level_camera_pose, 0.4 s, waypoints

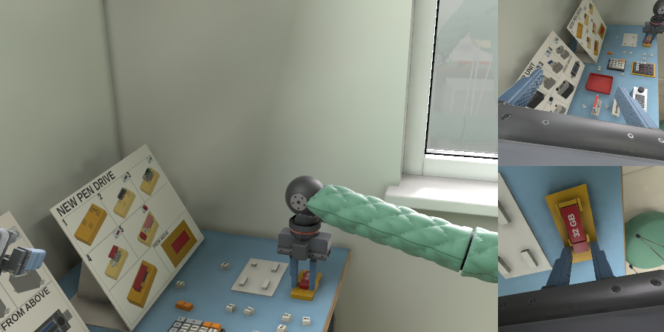R 104 698 1108, -2 100 -5, 94 0 -34, 29. L -299 286 555, -9 50 86, 93 35 -11, 110. Camera 727, -1 35 94, 100 3 0
R526675527498600495594500466029 L425572389491550586593535489110

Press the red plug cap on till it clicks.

R524674523505599514594500467029
